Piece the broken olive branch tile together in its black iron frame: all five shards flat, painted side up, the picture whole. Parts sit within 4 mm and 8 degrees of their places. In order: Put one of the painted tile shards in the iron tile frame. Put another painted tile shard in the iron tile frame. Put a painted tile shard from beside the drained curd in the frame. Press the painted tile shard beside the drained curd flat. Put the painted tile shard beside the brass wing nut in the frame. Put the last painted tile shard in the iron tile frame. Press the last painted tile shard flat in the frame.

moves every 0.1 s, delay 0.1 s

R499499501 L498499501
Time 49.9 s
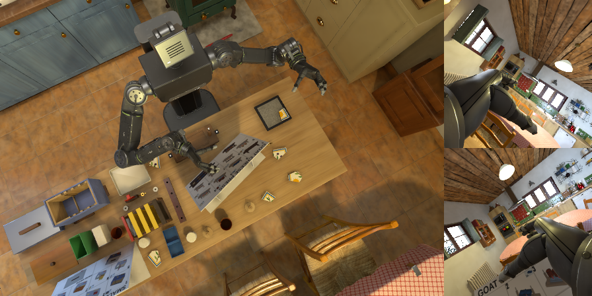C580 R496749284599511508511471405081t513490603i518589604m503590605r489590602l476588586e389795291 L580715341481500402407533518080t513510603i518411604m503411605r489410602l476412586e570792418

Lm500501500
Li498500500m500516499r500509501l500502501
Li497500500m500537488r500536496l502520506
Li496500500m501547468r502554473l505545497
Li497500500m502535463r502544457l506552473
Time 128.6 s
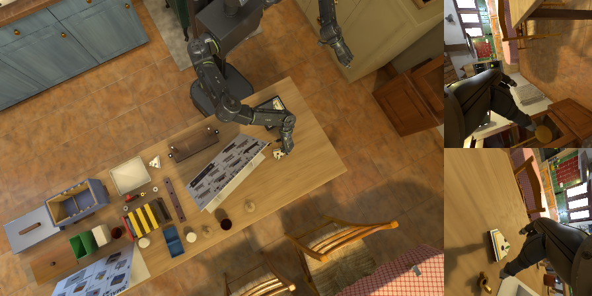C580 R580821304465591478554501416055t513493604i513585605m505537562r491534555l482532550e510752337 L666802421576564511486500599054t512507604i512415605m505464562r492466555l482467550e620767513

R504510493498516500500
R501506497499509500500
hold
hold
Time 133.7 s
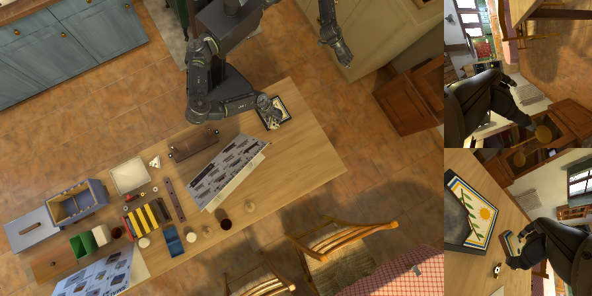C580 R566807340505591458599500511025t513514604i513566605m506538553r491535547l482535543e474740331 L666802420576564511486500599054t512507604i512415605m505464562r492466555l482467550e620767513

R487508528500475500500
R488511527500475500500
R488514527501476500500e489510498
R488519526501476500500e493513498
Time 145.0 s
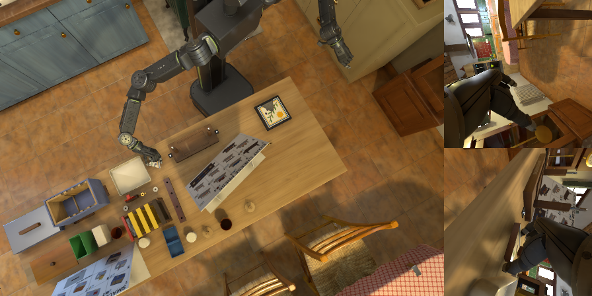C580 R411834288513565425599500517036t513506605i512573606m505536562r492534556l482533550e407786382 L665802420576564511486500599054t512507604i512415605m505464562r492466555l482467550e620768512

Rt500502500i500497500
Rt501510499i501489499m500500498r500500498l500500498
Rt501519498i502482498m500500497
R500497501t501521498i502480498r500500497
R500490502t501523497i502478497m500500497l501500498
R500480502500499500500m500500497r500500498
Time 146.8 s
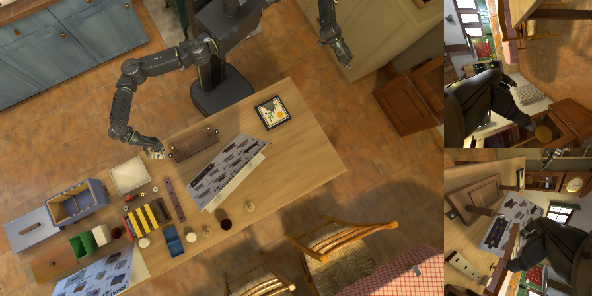C580 R433779294534562429590500543034t513507605i513570605m506537553r492535548l482535543e401764385 L665802420576564511486500599054t512507604i512415605m505464562r492466555l482467550e620767512

R553456517497483497500e501486491
R556461518496482497500e504487490
R559467520496481496500
R561473522496480496500
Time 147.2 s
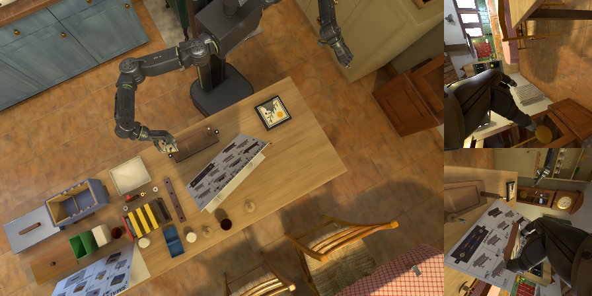C580 R449767299546559434581500558034t513507605i513570605m506537553r492536548l482535543e402760382 L665802420576564511486500599054t512507604i512415605m505464562r492466555l482467550e620767512

R563480523497480496500
R564486525497480496500
R564491526498479496500
R564495528498479497500
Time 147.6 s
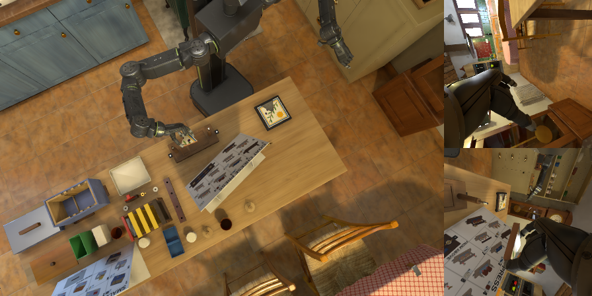C580 R473760308564555446564500577034t513507605i513570605m506537553r492536548l482535543e405760375 L665802420576564511486500599054t512507604i512415605m505464562r492466555l482467550e620767512

R564498529499479497500
R564499531499479498500
R563499533500479499500
R562499534500480500500
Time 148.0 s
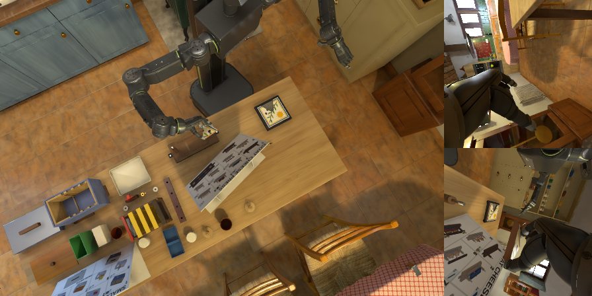C580 R494760318576553462545500589034t513507605i513570605m506537553r492536548l482535543e409759366 L665802420576564511486500599054t512507604i512415605m505464562r492466555l482467550e620767512

R562499535500480500500
R561500536500480501500
R560503538501479502500
R559506539501479503500
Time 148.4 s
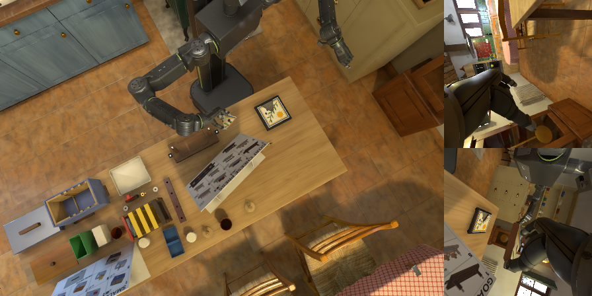C580 R512760328581554478526500597034t513507605i513570605m506537553r492536548l482535543e418758354 L665802420576564511486500599054t512507604i512415605m505464562r492466555l482467550e620767512

R558512539501480503500
R557517539501480504500t502523497
R554523539500481504500
R552529539500481504500
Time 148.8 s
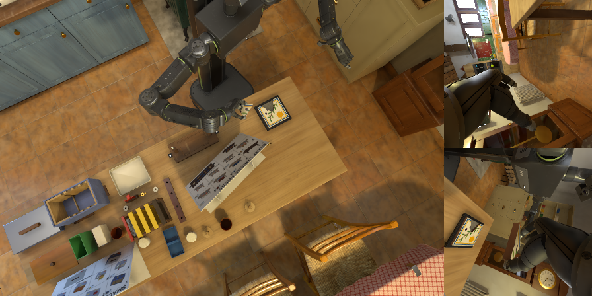C580 R531764341581558498503500600034t513507605i513570605m506537553r492536548l482535543e433758341 L666802420576564511486500599054t512507604i512415605m505464562r492466555l482467550e620767513

R549535538499482503500
R546540536500483503500e553509475
R542546534499484503500e552510480
R539550532499485503500e550514484
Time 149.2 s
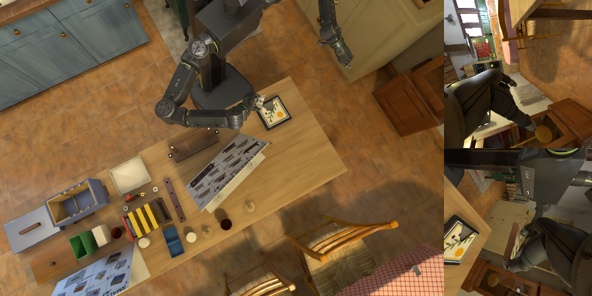C580 R548776354577562514483499598034t513507605i513570605m506537553r492536548l482535543e450761333 L666802420576564511486500599054t512507604i512415605m505464562r492466555l482467550e620767513

R535555529499485502500e548519488
R531559526499486501500e547521491
R527563522499488501500
R523565519499489501500
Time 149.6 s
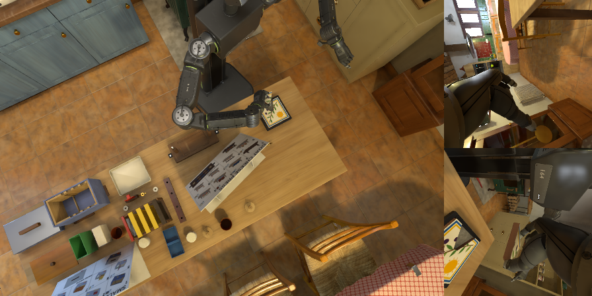C580 R560797364572564527465499594034t513507605i513570605m506537553r492536548l482535543e465767329 L666802420576564511486500599054t512507604i512415605m505464562r492466555l482467550e620768513

R517564514499491500500
R512561511499493500500e526528504
R506554507499495500500e519524505
R503544504500496500500e514517504
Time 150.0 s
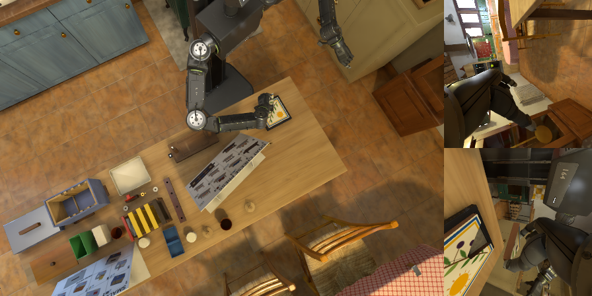C580 R565817369569565534456500590034t513507605i513570605m506537553r492536548l482535543e475776330 L666802420576564511486500599054t512507604i512415605m505464562r492466555l482467550e620768513

R500529502
hold
R499504500
hold
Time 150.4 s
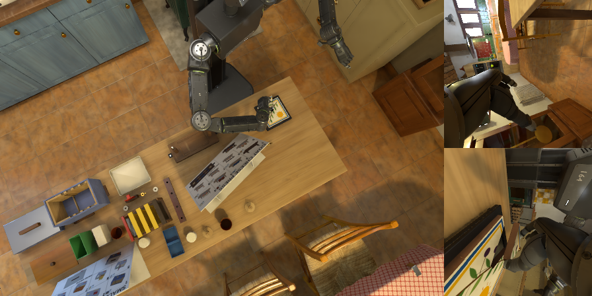C580 R566824369568564536454499589034t513507605i513570605m506537553r492536548l482535543e477779331 L666802420576564511486500599054t512507604i512415605m505464562r492466555l482467550e620768513

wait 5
R498499500
hold
hold
R499500500
hold
